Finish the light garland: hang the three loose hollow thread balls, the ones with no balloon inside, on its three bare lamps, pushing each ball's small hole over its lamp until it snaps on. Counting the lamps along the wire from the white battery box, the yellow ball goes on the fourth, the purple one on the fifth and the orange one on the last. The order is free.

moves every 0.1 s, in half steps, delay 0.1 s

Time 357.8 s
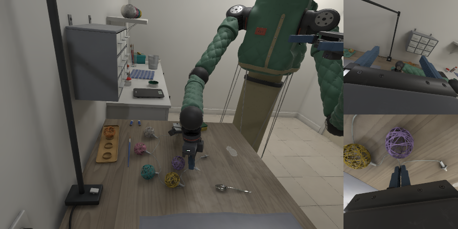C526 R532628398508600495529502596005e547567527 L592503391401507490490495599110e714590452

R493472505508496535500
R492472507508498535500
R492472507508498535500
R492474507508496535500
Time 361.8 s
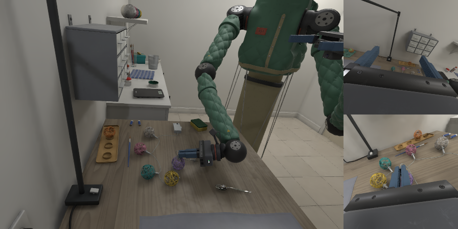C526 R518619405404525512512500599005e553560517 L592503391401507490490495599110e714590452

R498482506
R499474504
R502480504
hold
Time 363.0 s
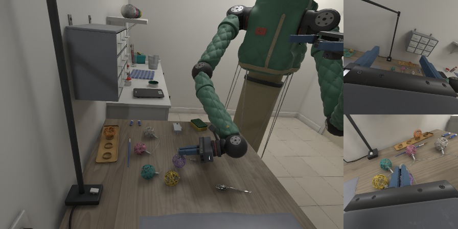C526 R519616405407534511512501599005e548559519 L592503391401507490490495599110e714590452

R507498501495502465500e495494496
R508500499493502464500
R510498497491502463500
R510500500493502464500
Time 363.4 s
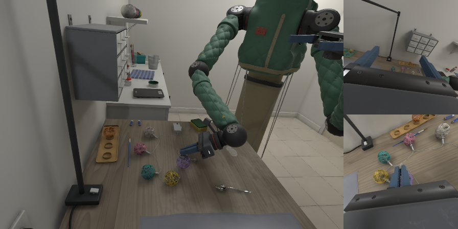C526 R521617404419558510514503599005e544560522 L592503391401507490490495599110e714590452

R510500500492502465500
R512502497492502465500
R514504498493502464500
R516506500493502464500
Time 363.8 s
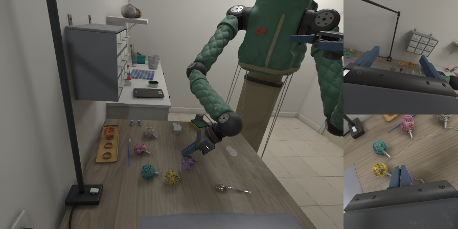C526 R523618404438578508517504599005e542562525 L592503391401507490490495599110e714590452

R517508498492502465500
R518506497493502464500
R521508496493502464500
R524510496492504465500
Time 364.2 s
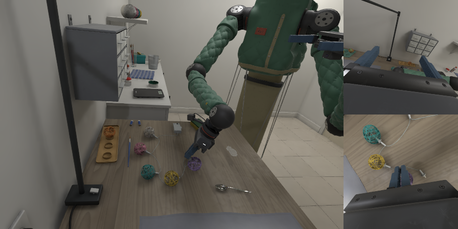C526 R527620402461592504520504598005e543564527 L592503391401507490490495599110e714590452

R524510496492502465500
R527508496491502463500
R527510496493502464500
R529512495493502464500
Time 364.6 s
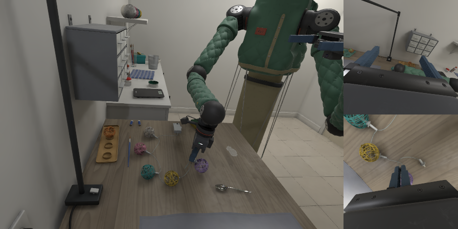C526 R533623401487599499522504597005e545567529 L592503391401507490490495599110e714590452

R531512494492502465500
R533512493492502465500
R533512493492502465500
R532512495493502464500
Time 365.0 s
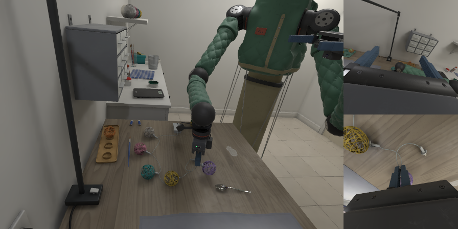C526 R540627399513599494525503597005e548570529 L592503391401507490490495599110e714590452

R533512493491502463500
R535512495492502465500
R534510496492502468500
R527510496494502472500
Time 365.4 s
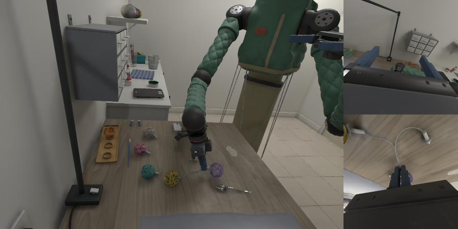C526 R547630397538592488527501596005e553573528 L592503391401507490490495599110e714590452

R517508498496502479500
R510506500496502486500
R506508502497500490500
R502510504499500492500
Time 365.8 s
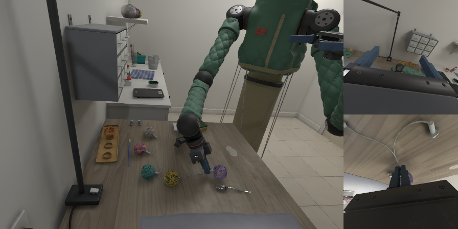C526 R550632396549586485528500596005e555573527 L592503391401507490490495599110e714590452

R502510504499500492519
hold
R500498503498502499500
hold
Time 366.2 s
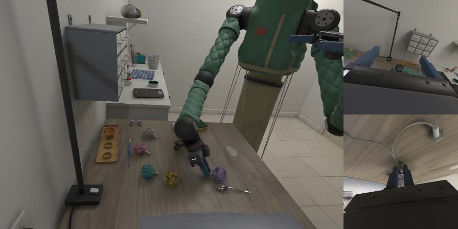C526 R550634396552584484529500596024e556573527 L592503391401507490490495599110e714590452

hold
hold
hold
hold
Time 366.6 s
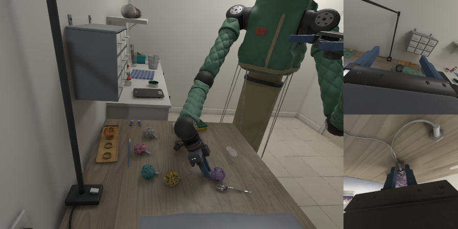C526 R550634396552584484529500596024e556573527 L592503391401507490490495599110e714590452

hold
hold
hold
R493462505499496507500
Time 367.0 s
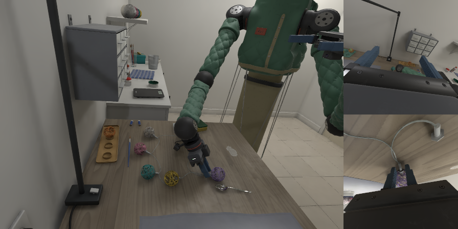C526 R550634396552584484529500596024e556573527 L592503391401507490490495599110e714590452

R483430509500494513505
R461418520498492522500
R442426531498490529508
R425446543498488532500
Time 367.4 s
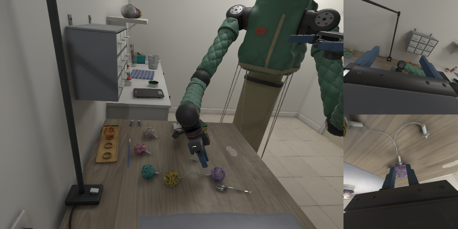C526 R542620400539591486523505597037e548573532 L592503391401507491490495599110e714590452

R416464548499488533508
R411476552498488534500
R409478553498488534507
R412480553498488534500
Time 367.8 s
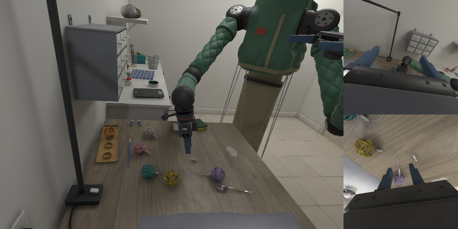C526 R523614410516598487512511599052e535572542 L592503391401507490490495599110e714590452

R413480551498488534506
R411482554500486536500
R414486554500486536504
R415488552498488534500
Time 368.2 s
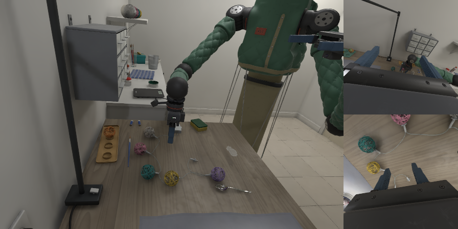C526 R505611421491599487499513599062e523570554 L592503391401507490490495599110e714590452

R414492554497488536500
R417494557498488534500
R418498558498488534504
R421500555498488534500
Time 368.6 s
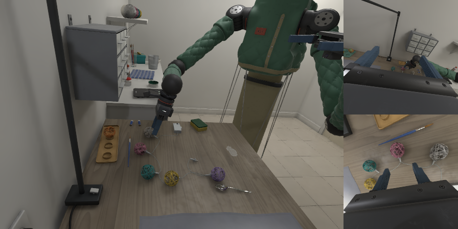C526 R486610433467593483486513598066e513567568 L592503391401507490490495599110e714590452

R421504557498488534500
R422506556498488534500
R421508557497488536500
R423508559497488536500
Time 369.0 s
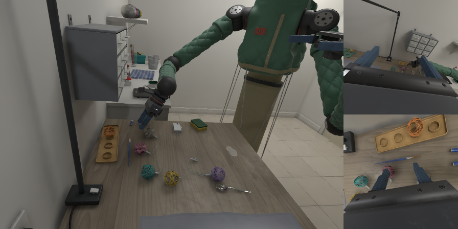C526 R469612445445581478474509596066e506565584 L592503391401507490490495599110e714590452

R425510556498488534500
R425516543498488534500
R426524528499488533500
R436530510498490529500
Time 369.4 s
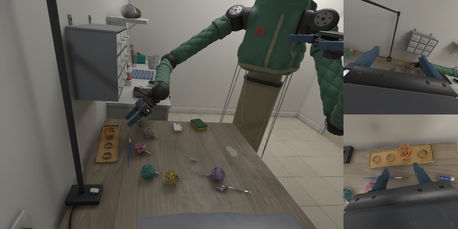C526 R453616454429565472464502593066e502564595 L592503392401507490490495599110e714590452

R450532496497492523500
R475520493
R494502498499498504500
hold
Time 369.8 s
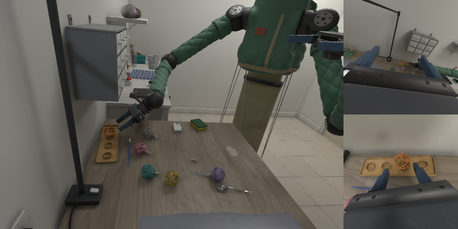C526 R445621453424557468461499592066e502565594 L591503391401507491490495599110e714590452

R503496502500500500500
R499498502501502498500
R484512498506504502500
R468524492511508506500
